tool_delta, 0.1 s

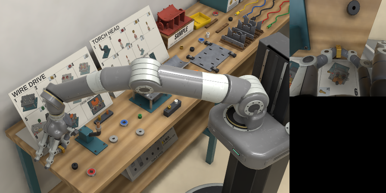R -342 1330 1139, -3 100 -4, -60 -5 -80, 6, tips 0 -14 175, 30 107 171, 0 15 178, -30 107 171. Base. Camera 2221, 0 68 74, 100 0 0

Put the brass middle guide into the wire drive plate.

R499500490500500500494t500518492i500502498m500472486r500502498 B500500500
